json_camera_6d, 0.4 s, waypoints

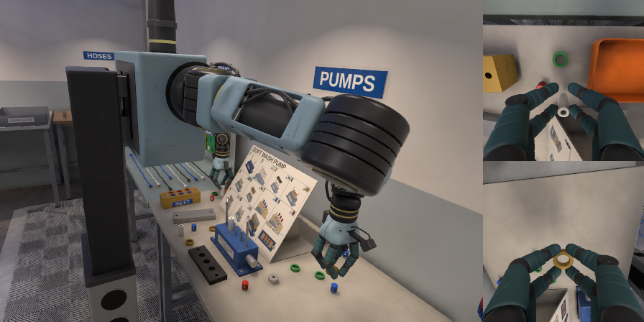R 213 248 690, -6 94 33, -91 8 -41, 6, tips 19 -11 130, 19 11 131, -19 10 131, -19 -11 130. L -91 106 1334, -6 94 33, 87 -11 48, 11, tips 19 13 131, 19 -14 131, -19 -15 132, -19 16 132. Base. Camera 1410, 5 -94 -32
{"right": {"position": [0.213, 0.248, 0.690], "rotation": [0.410, 0.320, -0.854, -0.910, 0.083, -0.406], "gripper": 0.006, "thumb": [0.019, -0.011, 0.130], "index": [0.019, 0.011, 0.131], "middle": [-0.019, 0.010, 0.131], "ring": [-0.019, -0.011, 0.130]}, "left": {"position": [-0.091, 0.106, 1.334], "rotation": [-0.488, -0.311, 0.816, 0.871, -0.112, 0.478], "gripper": 0.011, "thumb": [0.019, 0.013, 0.131], "index": [0.019, -0.014, 0.131], "middle": [-0.019, -0.015, 0.132], "ring": [-0.019, 0.016, 0.132]}, "base": [0.000, 0.000, 0.000]}

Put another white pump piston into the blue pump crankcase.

{"right": {"position": [0.213, 0.248, 0.690], "rotation": [0.410, 0.320, -0.854, -0.910, 0.083, -0.405], "gripper": 0.003, "thumb": [0.019, -0.011, 0.130], "index": [0.019, 0.009, 0.130], "middle": [-0.019, 0.009, 0.130], "ring": [-0.019, -0.010, 0.130]}, "left": {"position": [-0.085, 0.077, 1.305], "rotation": [-0.432, -0.317, 0.845, 0.900, -0.091, 0.426], "gripper": 0.012, "thumb": [0.019, 0.014, 0.131], "index": [0.019, -0.014, 0.131], "middle": [-0.019, -0.010, 0.130], "ring": [-0.019, 0.011, 0.130]}, "base": [0.000, 0.000, 0.000]}
